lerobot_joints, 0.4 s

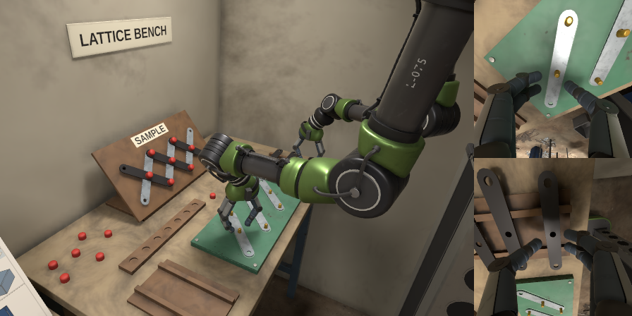R joints 39 -16 98 28 -54 130, 350 -386 45, -4 0 -100, -100 0 4, 34, tips 0 -26 145, 12 25 146, -12 25 146. L joints -13 0 83 34 -101 64, 403 88 47, 1 3 -100, -65 -76 -3, 35, tips 0 26 145, 12 -25 146, -12 -26 146. Torso joints 816. Base. Camera 119 702 613, 39 -79 -47, -88 -46 5
{"right_j1.pos": 38.9, "right_j2.pos": -16.4, "right_j3.pos": 98.4, "right_j4.pos": 28.5, "right_j5.pos": -54.4, "right_j6.pos": 130.1, "right_grip.pos": 27, "right_thumb_x.pos": 0.0, "right_thumb_y.pos": -26.1, "right_thumb_z.pos": 145.2, "right_index_x.pos": 11.5, "right_index_y.pos": 24.9, "right_index_z.pos": 146.5, "right_middle_x.pos": -11.5, "right_middle_y.pos": 24.9, "right_middle_z.pos": 146.5, "left_j1.pos": -13.0, "left_j2.pos": 0.1, "left_j3.pos": 83.0, "left_j4.pos": 34.1, "left_j5.pos": -101.0, "left_j6.pos": 64.3, "left_grip.pos": 27, "left_thumb_x.pos": 0.0, "left_thumb_y.pos": 26.2, "left_thumb_z.pos": 145.0, "left_index_x.pos": 11.5, "left_index_y.pos": -25.3, "left_index_z.pos": 146.4, "left_middle_x.pos": -11.5, "left_middle_y.pos": -25.6, "left_middle_z.pos": 146.2, "t1.pos": 816.2, "forward.pos": 0.0, "left.pos": 0.0, "turn_left.pos": 0.0}

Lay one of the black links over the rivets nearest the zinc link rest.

{"right_j1.pos": 38.9, "right_j2.pos": -16.4, "right_j3.pos": 98.1, "right_j4.pos": 28.5, "right_j5.pos": -54.1, "right_j6.pos": 129.9, "right_grip.pos": 27, "right_thumb_x.pos": 0.0, "right_thumb_y.pos": -26.3, "right_thumb_z.pos": 145.2, "right_index_x.pos": 11.5, "right_index_y.pos": 24.7, "right_index_z.pos": 146.1, "right_middle_x.pos": -11.5, "right_middle_y.pos": 24.7, "right_middle_z.pos": 146.1, "left_j1.pos": -2.3, "left_j2.pos": -7.9, "left_j3.pos": 94.7, "left_j4.pos": 38.1, "left_j5.pos": -91.9, "left_j6.pos": 83.0, "left_grip.pos": 28, "left_thumb_x.pos": 0.0, "left_thumb_y.pos": 26.4, "left_thumb_z.pos": 145.0, "left_index_x.pos": 11.5, "left_index_y.pos": -25.9, "left_index_z.pos": 146.8, "left_middle_x.pos": -11.5, "left_middle_y.pos": -25.9, "left_middle_z.pos": 146.1, "t1.pos": 816.2, "forward.pos": -0.1, "left.pos": -0.1, "turn_left.pos": 0.0}
